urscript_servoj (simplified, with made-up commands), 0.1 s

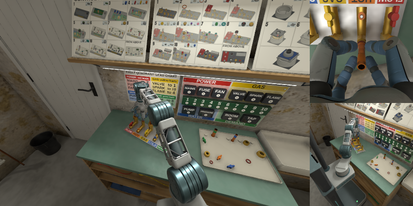R joints -35 -1 50 51 0 79 10, 612 392 124, 0 0 -100, 91 42 0, 28, tips 0 -23 158, 23 0 158, 0 23 158, -23 0 157. Torso joints 550. Base. Camera 25 180 735, 78 15 -61, 19 -98 0
servoj([-0.6032, -0.0201, 0.8658, 0.8930, 0.0084, 1.3844, 0.1763])
rq_move(211)
set_thumb([0.000, -0.023, 0.158])
set_index([0.023, 0.000, 0.158])
set_middle([0.000, 0.023, 0.158])
set_ring([-0.023, 0.000, 0.157])
set_torso([0.550])
set_base([0.000, 0.000, 0.0000])

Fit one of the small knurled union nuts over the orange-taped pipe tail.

servoj([-0.6008, -0.0203, 0.8486, 0.8333, 0.0131, 1.4602, 0.1694])
rq_move(195)
set_thumb([0.000, -0.030, 0.158])
set_index([0.030, 0.000, 0.158])
set_middle([0.000, 0.030, 0.158])
set_ring([-0.030, 0.000, 0.157])
set_base([0.000, 0.000, -0.0002])
